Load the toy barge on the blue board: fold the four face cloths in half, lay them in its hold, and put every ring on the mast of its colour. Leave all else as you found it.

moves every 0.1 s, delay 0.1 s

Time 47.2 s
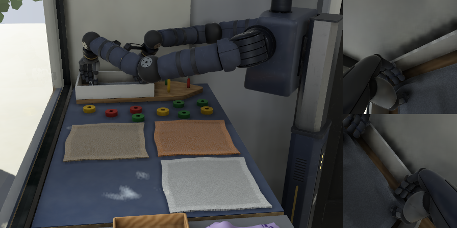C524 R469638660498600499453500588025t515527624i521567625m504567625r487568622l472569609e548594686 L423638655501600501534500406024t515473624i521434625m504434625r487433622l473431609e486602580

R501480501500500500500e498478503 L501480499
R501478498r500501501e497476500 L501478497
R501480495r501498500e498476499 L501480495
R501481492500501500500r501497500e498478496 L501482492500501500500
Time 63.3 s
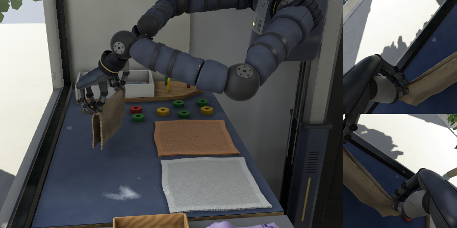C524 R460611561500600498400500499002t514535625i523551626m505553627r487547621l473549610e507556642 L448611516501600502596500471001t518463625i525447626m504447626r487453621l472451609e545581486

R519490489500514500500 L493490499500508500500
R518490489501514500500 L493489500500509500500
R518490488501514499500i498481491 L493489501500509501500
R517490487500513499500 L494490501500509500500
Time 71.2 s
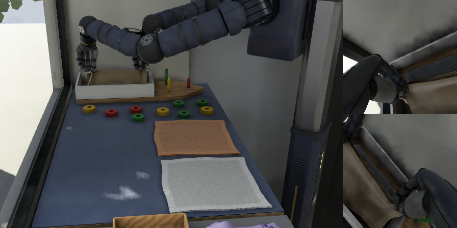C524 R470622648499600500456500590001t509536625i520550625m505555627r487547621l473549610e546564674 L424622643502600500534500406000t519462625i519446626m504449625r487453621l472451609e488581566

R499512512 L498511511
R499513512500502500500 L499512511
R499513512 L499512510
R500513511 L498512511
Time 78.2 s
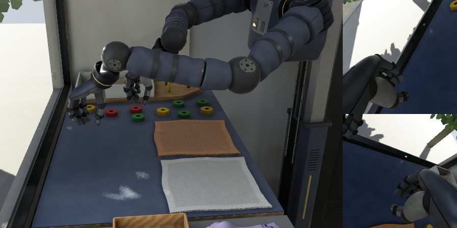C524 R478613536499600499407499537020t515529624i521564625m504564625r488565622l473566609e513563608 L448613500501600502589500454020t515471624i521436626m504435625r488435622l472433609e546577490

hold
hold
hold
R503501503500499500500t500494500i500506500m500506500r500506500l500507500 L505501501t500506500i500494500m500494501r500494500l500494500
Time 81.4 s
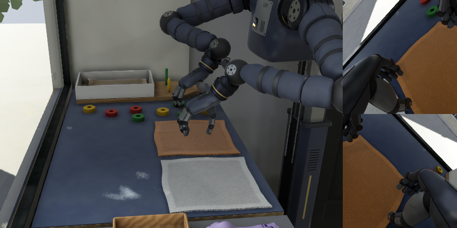C524 R520633573500600498404500472050t515514624i521580625m504580625r488580622l473583610e504576650 L523633527500600502599500487051t515486624i521421626m504420625r487420622l472418609e607582467

hold
L500500499
L500501499
hold
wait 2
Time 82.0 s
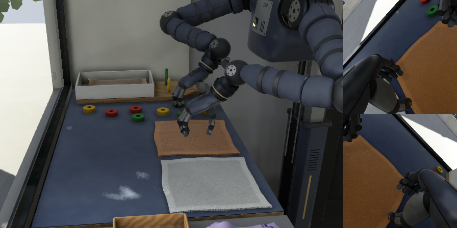C524 R520633573500600498404500473050t515514624i521580625m504580625r488580622l473583610e504576650 L523634526500600502599500487051t515486624i521421626m504420625r487420622l472418609e607581467

R500507500 L501507501
R500515501 L501515501
R500520501e503508501 L500520501
R500520501e503507501 L500520501
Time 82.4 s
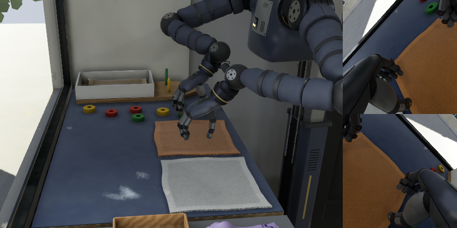C524 R520638573500600499404500473051t515514624i521580625m504580625r488580622l473583610e504578650 L524638526500600502599500486051t515486624i521421626m504420625r487420622l472418609e608583468

R501520501e503508501 L500520501
R501518501 L500518501
R500513501 L501513501
R500508500 L500507500
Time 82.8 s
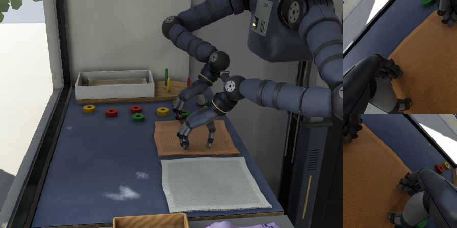C524 R520646573500600499404500473051t515514624i521580625m504580625r488580622l473583610e506581650 L524646527500600502599500486051t515486624i521421626m504420625r487420622l472418609e609587470

R500506500 L500505500
R500505500 L500505500
hold
L500503500
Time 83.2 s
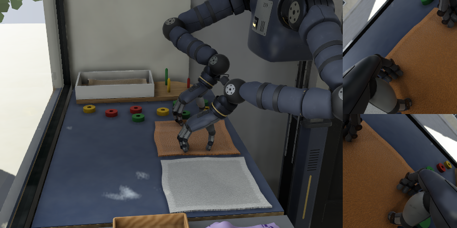C524 R520647573500600498404499473050t515514624i521580625m504580625r488580622l473583610e506583651 L524648527500600502599501486051t515487624i521421626m504420625r487420622l472418609e609588470

Rt500499500 L500503500
Li500499500
Rt500505500i500496500m500496500r500496500l500498500 Lt501495500i500504500m500504501r500505500l500505500
Ri500495500m500495500r500495500l500497500 Lt500494500i500505500
Rr500495500l500497500 Li500505500m500505500r500506500l500505500
Rt500505500i500495500m500495500r500494500l500497500 Lt500495500i500506500m500506500r500506499l500505500
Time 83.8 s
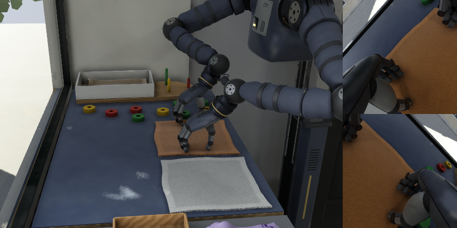C524 R520647573500600498404499473048t515515624i521578625m504579625r488578622l473581610e506583651 L524648527499600502599501487049t515486624i521422626m504421626r487423622l472421609e609588471

Ri500495500m500495500r500494500l500497500 Lt500495500i500506500m500506500r500506499l500505500
Rt500505500i500495500m500495500r500494500l500497500 Li500506500m500506500r500506500l500505500
Rt500505500i500495500m500495500r500494500l500497500 Lt501495500i500507500m500506500l500505500
Rt500506500i500495500m500495500r500494500l500497500 Lt501494500i500507500m500506500r500505500l500505500
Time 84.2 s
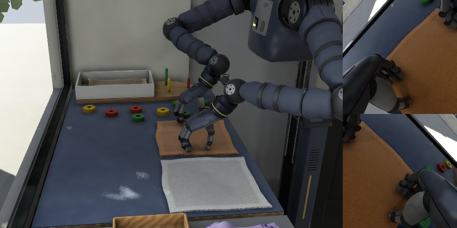C524 R520647573500600498404500472041t515517625i521573625m504573625r488570622l473577610e506583651 L524647527499600502599501486040t514483625i521428626m504427626r487431621l472428609e609588471

Rt500506500i500495500m500495500r500494500l500497500 Lt501494500i500508500m500506500r500505500l501505500
Rt500507500i500495500m500495500r500494500l500496500 Lt501493499i500508499m500506499r500505500l501505500
Rt500508500i500494500m500494500r500494500l500496500 Lt500492499i500509499m500507499r500505500l500505500
Rt501509500i500494500m500494500r500494500l500496500 Li500509499m500506500r500505500l500505500
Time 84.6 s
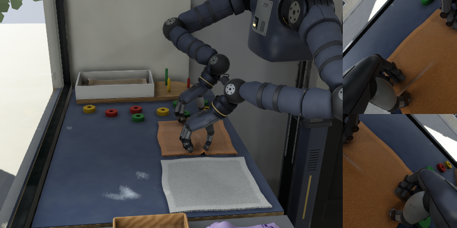C524 R520647573500600498404500472033t514520625i521568626m504568626r488562622l473573610e506583651 L524647527499600502599501486031t515480625i521435626m504433626r487437622l473434609e609588471

Rt501509499i500494500m500494500r500494499l500495500 Lt500494500m500505500r500505500l500505500
Rt501510499i500493500m500494500r500494499l500495500 Lt500495500i500508499m500506500r500505500l500505500
Rt500509499i500493499m500493499r500494500l500494500 Lt500494500i500508499m500506499r500505500l500505500
R500503501t500507499i500492499m500493499l500494500 Lt500493500m500506500r500505500l500505500
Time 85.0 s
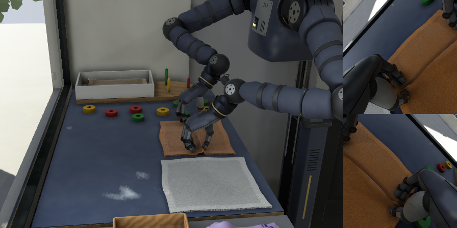C524 R520647573500600498404500472019t515527625i521561626m504562626r488554621l473567610e506583651 L523647527499600502599501486019t515474625i522442626m504439626r487443622l472441609e609588471

Rt500507499i500493499m500494499r500495500l500494500 Lt501492500i499507499m500506500r500505500l500505500
Rt500507500i499494500m500494500r500496500l500494500 Lt501497500i499507499m500505500r500506500l500505500
Ri499494500m500494500l500494500 Lt501498499i499507498m500506499l500505500
Rt500502499i499492498m500494499l500494499 Lm500506499
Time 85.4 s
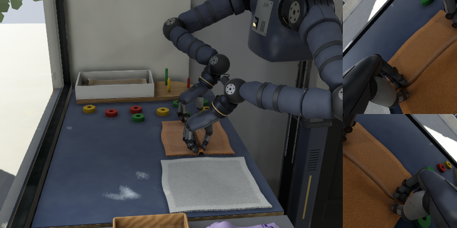C524 R521647573500600498404499472008t515532625i522555626m504556626r488549622l472559610e506583650 L524647527499600502599501486010t514471625i521447626m504445626r487450622l472447609e609588471

Rm500493499l500494499 Lm500506499
Rt501517495i499492497m500496497l500494500 Li501500500m500505500
Rt503530490i499488495m500494496 Lt501484497i500506498m500502499
Rt504538485i499484493m500492495 Lt502473492i498511495m500504497
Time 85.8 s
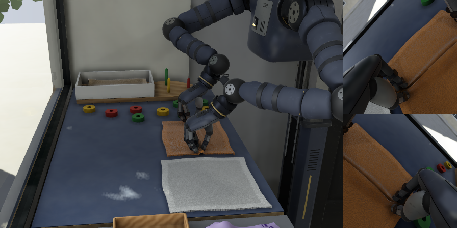C524 R520647573500600498404499472005t515530625i521549625m504552626r488547622l472551609e506583650 L523647527499600502599501486006t515473625i521453625m504451626r487453622l472451609e609588471

Lt504465486i497516492m501507495
hold
Rt505535485i500482492
hold
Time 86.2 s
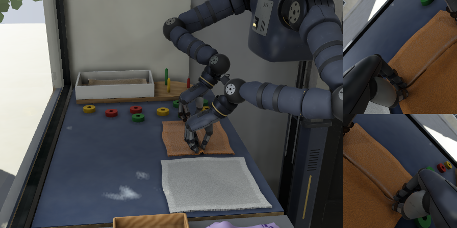C524 R521647573500600498404499472003t514534625i519550625m503552625r488547622l472549609e506583650 L524647527500600502599501486002t515468625i521453625m505450625r487453622l472451609e609588471

Lt503467487m500509496
hold
Lt503467486
Lt503467486
R498501502 L500501499
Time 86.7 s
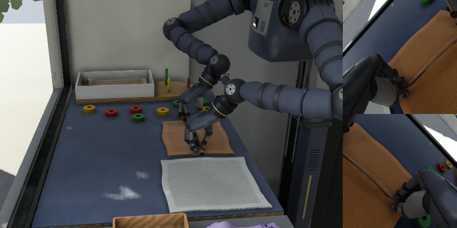C524 R521647573500600498404499472002t515534625i520551626m503552625r488547622l472549609e506583650 L524647527500600502599501486001t516468625i522452625m504450625r487453622l472451609e609588471

R498498501 L500499499
R498495501 L500496499
R499492501 L500492500
R500489501 L500489500m501510495
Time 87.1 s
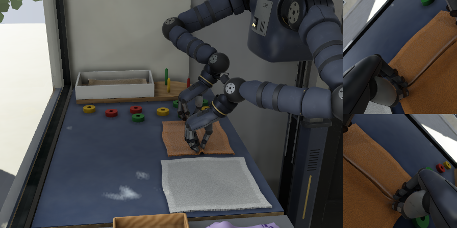C524 R520646573500600498404500473002t515535625i521552626m503552625r488547622l472549609e506583651 L524646527500600502599500487001t516467625i522452625m504450626r487453622l472451609e609588470

R501487501e496491500 L500487500
R500486501 L500485500
R500484500 L500483500
R500481500 L500481499
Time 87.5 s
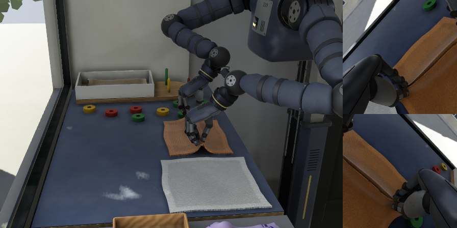C524 R520640573500600498404500473002t515535625i521552626m503552625r488547622l472549609e505580650 L524640527500600502599500487001t516467625i522452625m507450626r487453622l472451609e608585469

R500479500500501500500 L499479499500501500500
R499476499 L498476499
R499474498500502500500e495487496 L497474499
R499475498e495486495 L495474498
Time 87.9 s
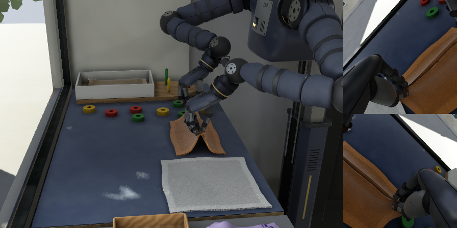C524 R520631573500600498404499474002t515535625i521552626m503552625r488547622l472549609e504576650 L523631527500600502599501486001t516467625i522452625m507450626r487453622l472451609e607581467

R498476498500502500500e497489495 L494476497500501500500
R498479498500502500500e498490495 L494480497
R498483497500502500500 L493483497500501500500
R498487497501503500500 L493486497500502499500
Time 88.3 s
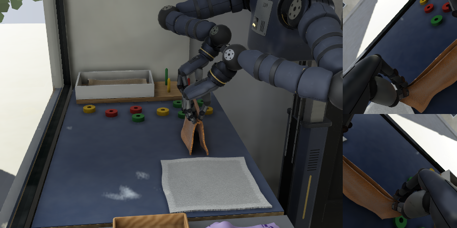C524 R519621572500600498403499477002t514535625i521552626m503552625r488547622l472549609e502571648 L521621526500600502599501485001t517467625i522452625m507450626r487453622l472451609e604578465

R497489497500505499500 L492488497500503499500
R496490496500505500500e499493493 L491490496500503500500
R496490495500505500500e498488491 L490491495
R495490495500505500500e498486491 L490491494500502500500
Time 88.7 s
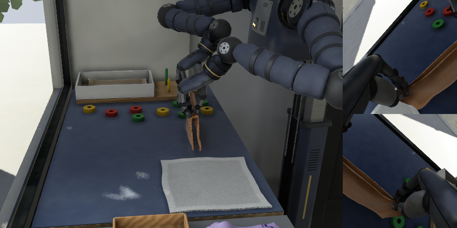C524 R518616570500600498401500483002t514535625i521552626m503552625r488547622l472549609e501569645 L517616524500600501598500481001t517467625i522452625m507450626r487453622l472451609e601577465

R495491495500505500500e498487492 L489491494500503500500
R494492494500505500500t505534485e499485490 L487491494500503500500
R493492493500505500500e500486489 L486491493500503500500
R493492492500505500500e500487490 L485491492500503500500
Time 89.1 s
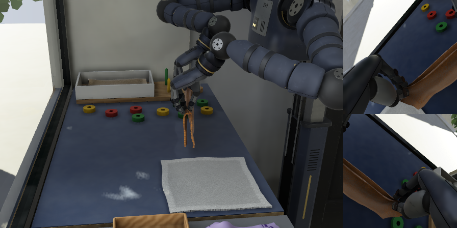C524 R516613568500600498401500489002t514535625i521552626m503552625r488547622l472549609e501563642 L513613522501600502598500478001t517467625i522452625m507451626r487453622l472451609e598578465

R493492492500505500500e500486490 L485492492500503500500
R492492491500505500500e500483490 L484492492500503500500
R491492490500505500500e500480490 L483493492500503501500
R490492489500505500500e501484490 L481493491500503501500
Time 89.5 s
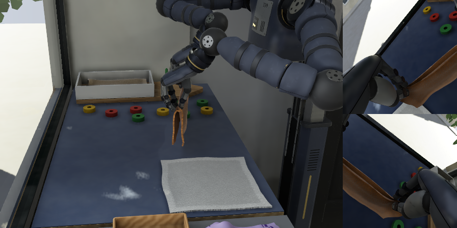C524 R512609564500600498400500498002t513535625i521552626m503552625r488547622l472549609e500556637 L505609518501600502596500473001t517467625i522452625m507451626r487453622l472451609e593579466

R490493489500505500500e502484489 L480493490500502500500
R490494489500505500500e502482489 L479493490500502500500
R489494488500505500500e503488488 L479495490500503500500
R488493487500505500500 L478495489500503500500m498509495
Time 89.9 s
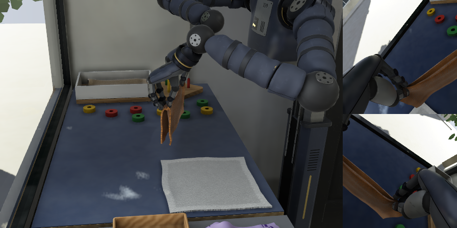C524 R508607560500600498400500505002t513535625i521552626m503552625r488547622l472549609e501549633 L497607515500600502595500470001t517467625i522452625m507451626r487453622l472451609e587580468

R488494486500504500500e503503490 L477494489500503500500
R488495486500505500500e504504488 L476495489500503501500
R487496485500505500500e504504489 L475495489
R486496484499505501500e505499486 L475495488499502500500t502467486
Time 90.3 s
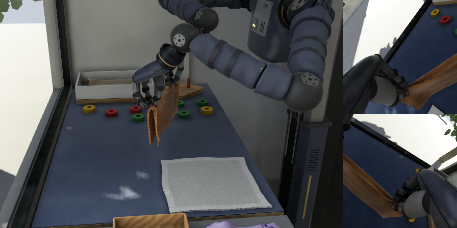C524 R502604553500600499401500513002t513535625i521552626m503553625r488547622l472549609e502549628 L486604510500600502594500465001t517467625i522451625m503452625r487453622l472451609e579581470

R486497483499505501500e505497486 L474496488499503500500
R486497483500505500500e506498486 L473497488500503500500
R485496482500505500500e507499485 L472497487500503501500m502509496
R485497482500505500500t506534485 L473497488
